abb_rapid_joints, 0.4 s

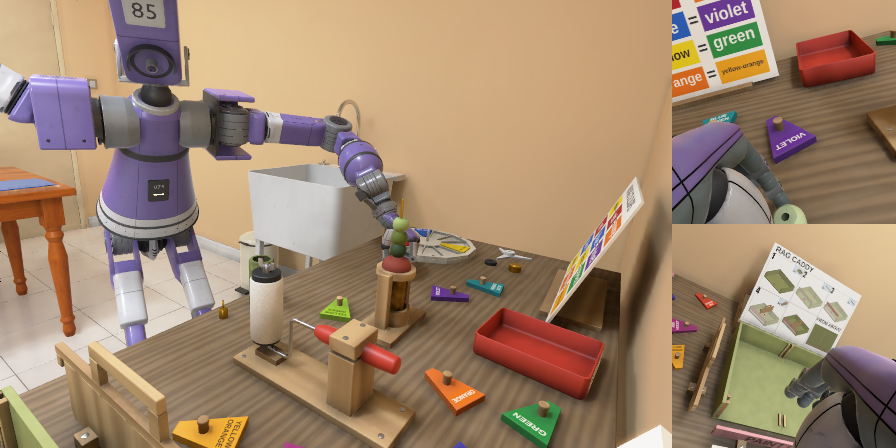R joints 27 122 29 106 109 -67 31, 486 -317 1144, 0 0 -100, 100 0 0, 96, tips 15 -12 123, 21 106 124, 4 106 125, -13 107 122. L joints 113 86 -103 101 53 -33 75, 522 442 790, 16 -27 -95, -85 -52 0, 14, tips 15 -26 124, 15 -66 125, 6 -43 71, -10 -40 63. Torso joints 336. Base. Camera 1154 -179 1144, -79 54 -27, 55 83 5
T_ROB_R: MoveAbsJ [27.4,122.4,28.5,106.1,109.0,-66.9,31.4], vmax, fine, tool0;
T_ROB_R: g_MoveTo 96.0;
T_ROB_R: Set_thumb [15.0,-12.0,123.1];
T_ROB_R: Set_index [21.1,105.6,124.2];
T_ROB_R: Set_middle [4.0,106.3,125.3];
T_ROB_R: Set_ring [-12.5,106.7,121.6];
T_ROB_L: MoveAbsJ [112.6,85.5,-103.3,101.4,53.3,-33.5,75.4], vmax, fine, tool0;
T_ROB_L: g_MoveTo 13.8;
T_ROB_L: Set_thumb [15.2,-25.9,123.9];
T_ROB_L: Set_index [15.1,-66.0,125.2];
T_ROB_L: Set_middle [6.0,-43.5,71.2];
T_ROB_L: Set_ring [-9.7,-40.3,63.1];
Set_torso [335.5];
Set_base [0.0,0.0,0.0];

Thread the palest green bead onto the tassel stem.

T_ROB_L: MoveAbsJ [118.3,79.6,-96.8,98.3,62.0,-44.8,69.1], vmax, fine, tool0;
T_ROB_L: g_MoveTo 0.0;
T_ROB_L: Set_thumb [15.2,-30.2,122.9];
T_ROB_L: Set_index [15.1,-63.0,124.2];
T_ROB_L: Set_middle [6.0,-43.5,69.1];
T_ROB_L: Set_ring [-9.8,-40.3,61.0];
Set_base [0.0,0.1,0.0];
